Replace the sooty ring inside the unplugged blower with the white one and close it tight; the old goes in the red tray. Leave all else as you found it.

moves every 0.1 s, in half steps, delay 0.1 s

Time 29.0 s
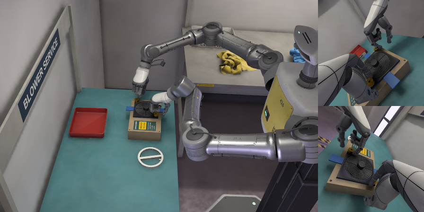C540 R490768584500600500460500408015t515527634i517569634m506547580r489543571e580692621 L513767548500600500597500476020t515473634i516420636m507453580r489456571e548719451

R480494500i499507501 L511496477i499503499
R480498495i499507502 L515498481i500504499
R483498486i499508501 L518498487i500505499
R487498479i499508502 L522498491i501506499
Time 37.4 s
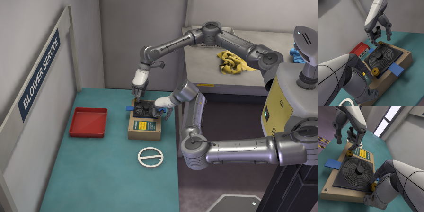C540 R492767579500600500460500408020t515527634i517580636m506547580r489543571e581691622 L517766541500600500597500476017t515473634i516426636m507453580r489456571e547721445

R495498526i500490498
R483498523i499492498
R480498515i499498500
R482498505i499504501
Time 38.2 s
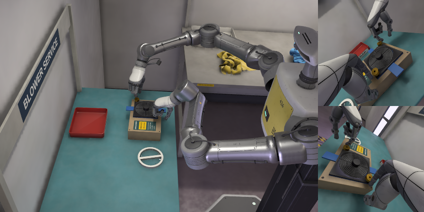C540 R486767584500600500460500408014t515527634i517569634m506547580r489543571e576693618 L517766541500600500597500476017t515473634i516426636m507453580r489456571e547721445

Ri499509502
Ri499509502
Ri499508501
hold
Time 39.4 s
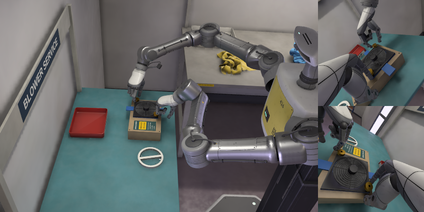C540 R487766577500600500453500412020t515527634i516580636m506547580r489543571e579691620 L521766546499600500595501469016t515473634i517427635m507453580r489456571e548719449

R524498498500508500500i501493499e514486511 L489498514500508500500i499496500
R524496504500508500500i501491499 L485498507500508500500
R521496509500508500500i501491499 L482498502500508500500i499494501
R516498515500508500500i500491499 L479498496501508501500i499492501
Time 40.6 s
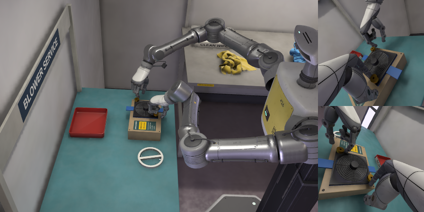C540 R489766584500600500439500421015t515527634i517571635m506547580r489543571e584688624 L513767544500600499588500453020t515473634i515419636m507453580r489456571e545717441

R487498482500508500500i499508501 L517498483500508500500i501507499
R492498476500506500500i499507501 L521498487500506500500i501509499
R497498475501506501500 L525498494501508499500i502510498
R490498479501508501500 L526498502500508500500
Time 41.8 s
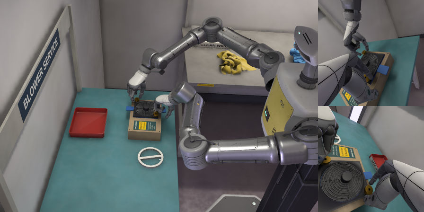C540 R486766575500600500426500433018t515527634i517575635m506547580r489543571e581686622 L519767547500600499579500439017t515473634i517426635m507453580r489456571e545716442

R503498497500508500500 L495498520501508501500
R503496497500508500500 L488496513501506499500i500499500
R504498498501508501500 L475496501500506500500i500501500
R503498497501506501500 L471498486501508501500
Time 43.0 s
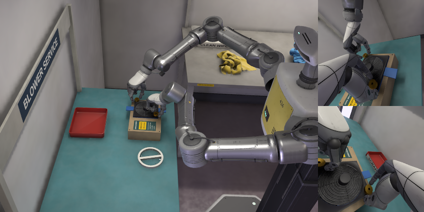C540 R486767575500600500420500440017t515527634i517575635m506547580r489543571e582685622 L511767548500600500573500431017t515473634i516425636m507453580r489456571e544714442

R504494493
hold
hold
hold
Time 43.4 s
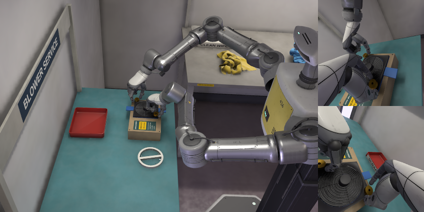C540 R486766575500600500420500440017t515527634i517575635m506547580r489543571e582685622 L511767548500600500573500431017t515473634i516425636m507453580r489456571e544714442

R503500497t500502500i499499500 L503500497500488500500t500499501i500503500
R503502497500498500500t501504500i500497500 L503502497500478500500t501496501i500505500
L503500500500482500500t501496500i500505500
R503498497500498500500t501504500i500497500 Lt501494500i500506500
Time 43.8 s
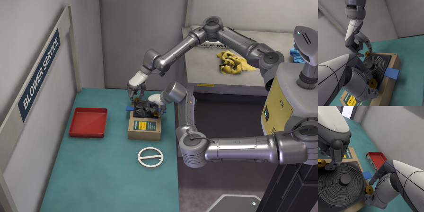C540 R486767575500600500420500439014t515530634i517573635m506547580r489543571e581685622 L511767548500600500580500440012t515470635i516429636m507453580r489456571e545715444

R503498497500498500500t501503500i500497500 L503498497500496500500t501495500i500506500
R503498497500498500500t500499500i500497500 Lt500499499i500502499
R503498497501496501500i500496500 L503500497500498500500t500494498i501508498m500500498r500500499
R501498499501496501500 L501500499500496500500t501488496i502514495m500500496r500500497
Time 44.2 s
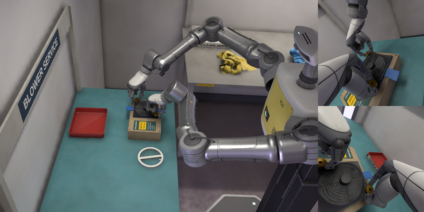C540 R486767575500600500422500438012t515530634i517570635m506547580r489543571e581686622 L511767548500600500581500441010t515468634i516430636m507453580r489456571e545716444

R501498499500488500500i499501500 L503498497500488500500t501485496i503517495
R503496497500480500500t500507499i500496499m500500499r500500499 L503496497501480501500t501485496i503515495m500500496r500500497
R503496497500476500500t501513497i501490497m500500497r500500497 L503496497501476501500t501485496i503516495m500500497r500500497e505502521
R503496497500478500500t501516496i502485496 L504496498500478500500t501485496i502516495m500500497r500500497
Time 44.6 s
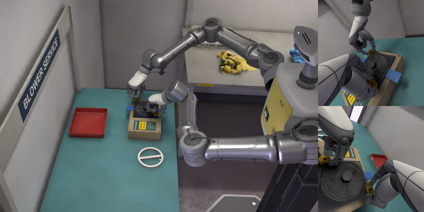C540 R486767575500600500431500428010t515532634i517569635m506547579r489543570e580687621 L511767548500600500588500453009t516468634i517432635m507453575r489456567e546717446

R503494497500486500500t501514496m500500497r500500497 L503494497499486501500t501485496m500500497r500500497
R503490497t501515496i502486496m500500497r500500497 L503492497t501485496m500500497r500499497
Rt501515496m500500497r500500497 Lt501485496m500500497r500499497
Rt501515496m500500497r500500497 Lt501485495m500500497r500499497
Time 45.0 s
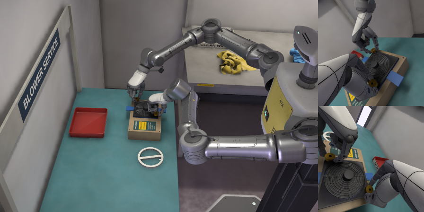C540 R486766575500600500435500424009t516532634i517568635m507547575r489543566e580687621 L511766548499600500591500458009t516468634i517432635m507453571r489455563e546716448

Rt501515496m500500497r500501497 Lt501485495m500500497
Rt501515496m500500497r500501497 Lt501485495m500499498r500499498
R503496497t501515496m500500497r500501497 L503496497t501485496
R503490497t501515496m500500497 L503488497t501485496m500499499r500499499
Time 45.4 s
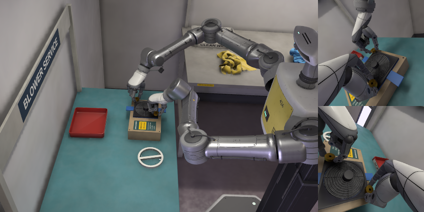C540 R486766575500600500435500424009t516532634i517568635m507547571r489545562e580687621 L511766548499600500591500458009t516468634i517432635m507452568r489454561e546716448

R504484498t501515496m500501497r500501498 L501480496t501485496
R506480503500498500500t501515496 L493480485500504500500t501485496
R507482510500494500500t501515496r500502499 L481486471500510500500t501484496
R509490525500488500500t501515496m500501499 L465492450501516499500t501484496i502515495
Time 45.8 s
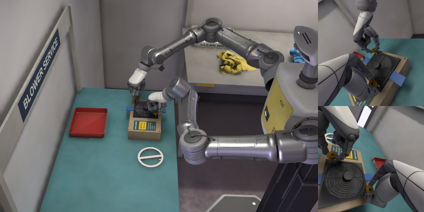C540 R486763576500600500437500423010t516532634i517568635m507548568r489546560e581686622 L509763545499600499589500455010t516468634i517432635m507452568r489454560e545715444

R514496541500482500500t501515495 L452496434501520499500t501484495
R520498555500474500500t501515495 L443498423500524500500t501484495e487482424
R523498563500470500500t501515496 L440498418500526500500t501484495e489478425
R524500567500470500500t501514496 L440496415500526500500t501485495e493478427
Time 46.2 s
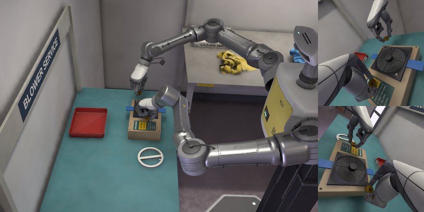C540 R490763588500600500452500412010t516533634i517568635m507549567r489547560e583688623 L497763530500600500580500440009t516468634i517432635m507452568r489454560e542711428

R521504562501472499500t500514496i502485495 L442496416500526500500t501485495e496478435
R518520548501478499500t501515496 L442498419501526499500t501485496e497478445
R512534531501484499500t500515496 L445504425501524499500t501485496e499480458
R509552517t501515496 L456522441500518500500t501485496
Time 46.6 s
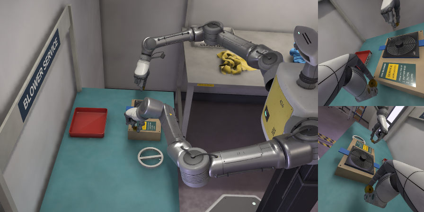C540 R493767599500600500468500405010t516532634i516568635m507549567r489547560e582693622 L484764512500600500567500425010t516468634i517432635m507452568r489454560e541707414

R504562507t501515496 L472542460500512500500t501484495
R503562500500500500500t500515496i502486496e476536479 L488566478t501484495
R501552499t500515496 L497576492500502503500t501484495
R503536497t500515496 L503570497t501484496
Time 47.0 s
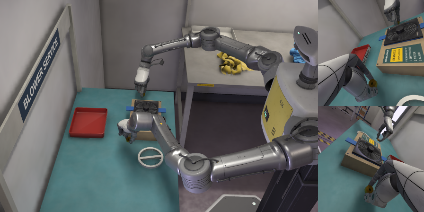C540 R493781600500600499468499405010t516532634i516568635m507549567r489547560e579700620 L479777507500600500562500422009t516468634i517432635m507452568r489454560e543713414

R504524498t500515495 L504550498t501485496
R503514497t500515496 L504530498t501485496
R503508497t500514496 L504516498t501484495
Rt500514496 Lt501484495
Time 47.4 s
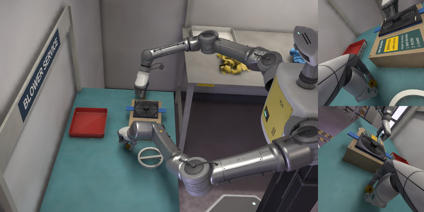C540 R493785600500600500468500405010t516533634i516569635m507549567r489547560e579702619 L479785507500600500562500422010t516468634i517432635m507452568r489454560e545718415

Rt500514496 Lt501484495
Rt500514496 L501498499t501484495
Rt500514496i503485495 Lt501485496
Rt500514496 Lt501485496
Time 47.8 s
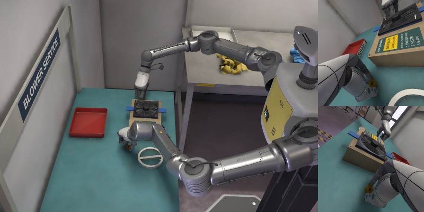C540 R493786600500600500468500405010t516533634i517568635m507549567r489547560e579702619 L479786507499600500562500422009t516468634i517432635m507452568r489454560e545718415

Rt500514496 Lt501485496
Rt500514496 Lt501484495
Rt500515496 Lt501484495
Rt500515496 Lt501484495
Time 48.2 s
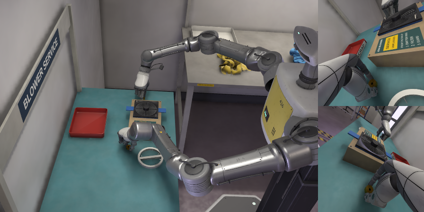C540 R493786600500600500468500405010t516532634i517568635m507549567r489547560e579702619 L479786507499600500562500422009t516468634i517432635m507452568r489454560e545718415

Rt500515496 Lt501485496
R503496500t500515496 Lt501485496
Rt500515496 Lt501485496
R503496497500498500500t500508498i500493498 L504496498500502500500t500492498i501508498
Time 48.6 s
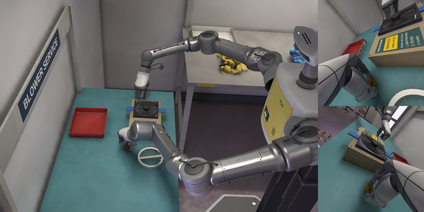C540 R493786600500600500468500405010t516532634i517568635m507549567r489547560e579702619 L479786507499600500562500422010t516468634i517432635m507452568r489454560e545718415

R503496497500494500500t500501500i500500501 L504496498500504500500t500499500i500499500
R503494497501492501500t500499500i500501500 L503496497500506500500t500501500
R503494497501494501500 L503496497500508500500
R503486497500494503500t500499500i500500499 L503486497500508503500t500501500i500500499
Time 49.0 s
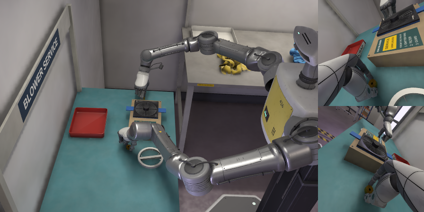C540 R493785600500600500473500404013t515530634i517570636m507549567r489547560e578703618 L479785507499600500559500419012t515470634i516430636m507452568r489454560e544717415

R504470496500496506500t500499500i500501500 L504472498499508504500t500501500i500499500
R506448497502496510500t499495500i500505500m500500501 L504450498499510510500t499504500i500495500m500500501r500500501e491468492
R507426498502494518500t499492500i500509500m500499506r500498505 L507426498498514517500t499508499i500491500m500501506r500502505
R511414494500494523500t498490500i499511500 L509414503493518521500t499510500i500489500r500501506
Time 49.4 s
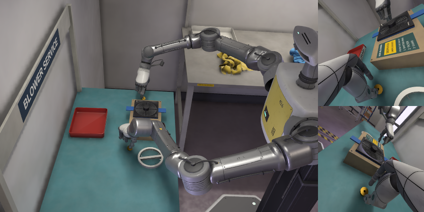C540 R493775600491600501477499403020t514526634i517575635m507548569r489546561e583697623 L479775507491600499552503415019t515474634i516425635m507452570r489454562e543711412

R515410490502494524500t498491500i499510500m500500506r500499506e544448532 L510412510493522524500t499509500i500490500m500500506r500501506
R526426478502492527500m500500506r500499506 L511426529495522526500m499500506r500501506
R543452458502492527500m500499506r500499505 L511450555495522526500m499500506
R560476441501492525500r500499504 L511476578493522524500r500501503
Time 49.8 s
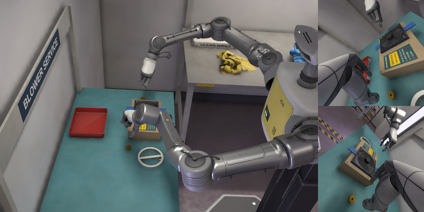C540 R498760595472596502482497402033t513517634i516584635m507547578r489544569e597686631 L480760514472596497536507407032t513482634i516416635m506453578r489456570e541703413

R571490429501492525500 L513490593493522524500t500501500m500500502
R576498423501492525500m500500501 L515498600495522526500
R579502421501492525500 L513500602496522527500
R572502425502492524500 L512500595495522526500
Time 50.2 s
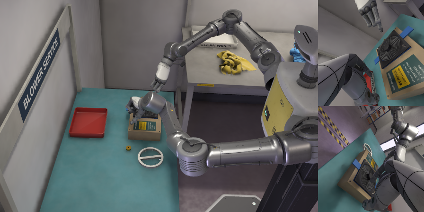C540 R513758579454589501489496401033t513516634i516585635m507547580r489544571e611679636 L482759536454589499518508402032t513483634i516415635m506453580r489457571e541705430

R564502434502492521500 L512500583495520523500e506502581
R557502438500492520500 L510500576496516521500e510500571
R550506442499494518500 L506504572498516520500e514508572
R544510445500494517500 L503508572496516518500
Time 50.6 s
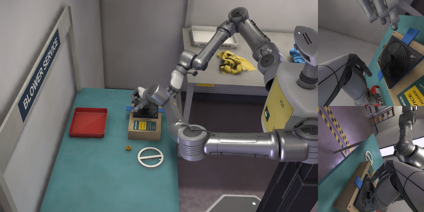C540 R525759566441581500494496400033t513516634i516585635m507547580r489544571e618680638 L483759554441581502504505400032t513483634i516415635m506453580r489457571e543706446

R525516460500496514500 L494514552497512514500
R502520477500498508500 L486520526500506508500
R494516489499498504500 L486516506
hold
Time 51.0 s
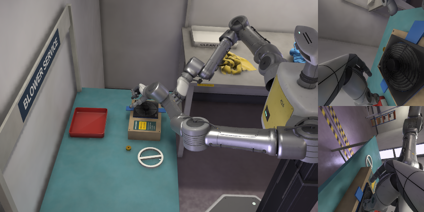C540 R527762561436577498497495400033t513517634i516585635m507547580r489544571e620691638 L480763562436576505497504400033t513483634i516415635m506453580r489457571e546708456

hold
hold
hold
hold
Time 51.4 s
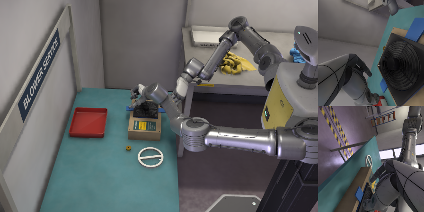C540 R527762561436577498497495400033t513517634i516585635m507547580r489544571e620691638 L480763562436576505498504400033t513483634i516415635m506453580r489457571e546708455

R500500497
R500500497
hold
hold
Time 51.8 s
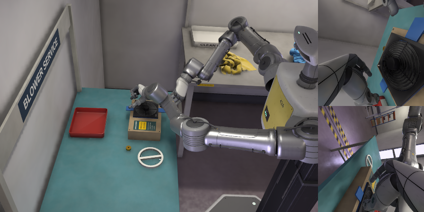C540 R526763561436577498497495400033t513517634i516585635m507547580r489544571e620691638 L480763562436576505498504400033t513483634i516415635m506453580r489457571e546708455

R499510499t500501500i500499500 L497510497t500499500i500501500
R493524499t501504500i500496500 L491522497t501496500i500504500
R490530499t501505500i500495500 L491528497i500505500
R491528497t501505500i500495500 L493528499t501496500i500505500e510504521
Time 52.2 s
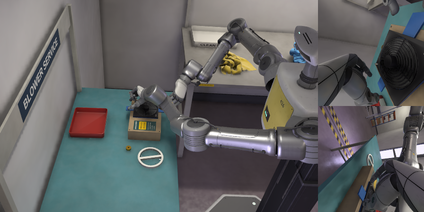C540 R524767561436577498497495400028t513520634i516581635m507547580r489544571e618695638 L478767562436576505498504400028t514480634i517418635m506453580r489457571e547711457

R494522497t501504500i500495500 L494522497t501497500i500504500e508498521
R497518497t501504500i500495500 L497516497t501497500i500504500e509500517
R499514499t501504500i500495500 L500512497t501497500i500504500
R500510497t501505500i500495500 L500508497t501496500i500504500
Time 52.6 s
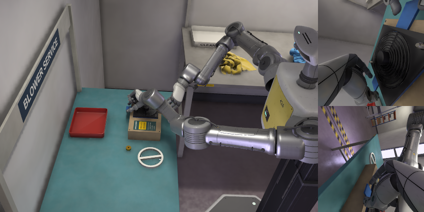C540 R523772561436576498497495400021t514525634i516576635m507547580r489544571e617699637 L476772562436576505498504400022t514477634i517423635m506453580r489457571e548711460

Rt501505500i500495500 L501504496t501496500i500504500
R501500499t501505500i500495500 Lt500496500i499504500
Rt501505500i500495500 L504500496t500496500i499504500
R503500497t500504499i500496499 Lt501496500i500505500
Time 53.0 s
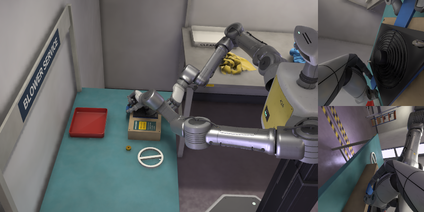C540 R523772561436577498497495400014t515529635i516572636m507547580r489544571e617699637 L476773562436576505498504400016t515472634i516427636m507453580r489457571e549711460

Rt501512496i502488496m500500498r500500498 Lt501496500i500501500
Rt502520494i503481494m500500496r500500497 Lt500496499i501505499
Rt502522493i503479493r500500497 Lt501488497i502513496m500500497r500500498
Rt502521493m500500497r500500497 Lt502481494i503521493r500500497
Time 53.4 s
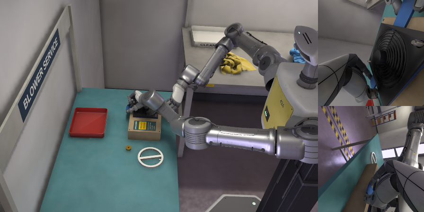C540 R522773561436576498497495400013t515530634i517570635m507547577r489544569e617700637 L476773562436576505498504400013t515470634i517428635m507453579r489457571e549711460

Rt502521493m500500497r500500497 Lt502480494i503521493m500500496r500500497
Rt502521494m500500497r500500497 Lt502480494i503521493m500500497r500500497
Rt501521494m500500497r500500497 Lt502480494m500500497r500500497
Rt501521494m500500497r500501497 L506498497t502480494m500500497r500500497
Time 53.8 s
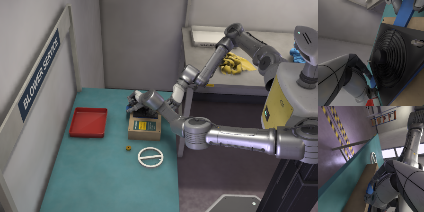C540 R523773561436577498497495400012t515530634i517570635m507547573r489544565e617700637 L476773562436576505498504400012t515470634i517429635m507453575r489456566e549712460

Rt501521494m500500497r500501497 Lt502480494m500500497r500499497
Rt501521494m500500497r500501497 Lt502480494m500500497r500499497
Rt501521494m500501497r500501498 Lt502480494m500500497r500499497
Rt501521494 Lt502480494m500500497
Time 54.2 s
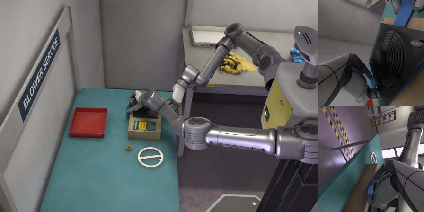C540 R523773561436577498497495400013t515530634i516570635m507548569r489545561e617700637 L476773562436576505498504400012t515470634i517429635m507453571r489455563e549712460

R501494499t501521494r500502499 L504492496t502480494m500499497r500499498
R503486497t501521494 L504486496t502480494
R503478497t501521494 L503478497t502480494r500498499
R503474497t501521493 L504474498t502480494
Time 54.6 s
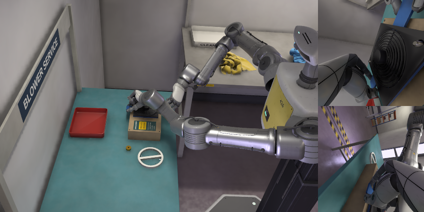C540 R523770561436577498497495400013t515530634i516570635m507548568r489547560e617698637 L476771562436576505498504400013t515470634i517429635m507452568r489454561e548710459

R503474494t501521493 L504472496t502480494
R503476491t501521493 L505472491t502480494
R501480482t501521494 L504478482t502480494
R501486467t501521494 L502488466t502480494
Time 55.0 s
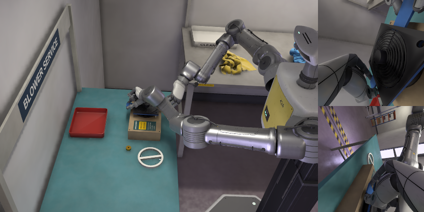C540 R523766559436577498497495400013t515530634i516570635m507548568r489547560e617695637 L476766560436576505498504400013t515470634i517429635m507452568r489453560e546707456

R500494453t501521494 L502496452t502480494
R500498439t501521494 L502498438t502480494
R501498429t501521494 L503498431t502480494
R501498426t501521493 L503498428t502480494
